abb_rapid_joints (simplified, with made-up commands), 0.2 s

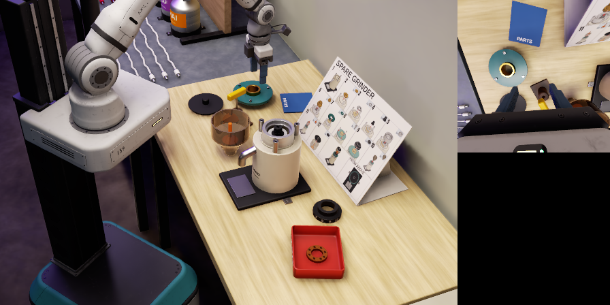R joints -69 42 101 -1 37 14, 262 512 161, 1 0 -100, 82 -57 1, 64. Torso joints 574. Base. Camera 1201 -1017 1343, -43 63 -64, 82 57 0
MoveAbsJ [-68.6,42.0,100.7,-0.5,37.2,13.7], v10, fine, tool0;
g_MoveTo 64.4;
Set_torso [573.9];
Set_base [0.0,0.0,0.0];

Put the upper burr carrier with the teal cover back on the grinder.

MoveAbsJ [-72.5,46.9,96.2,-0.2,36.6,17.3], v300, fine, tool0;
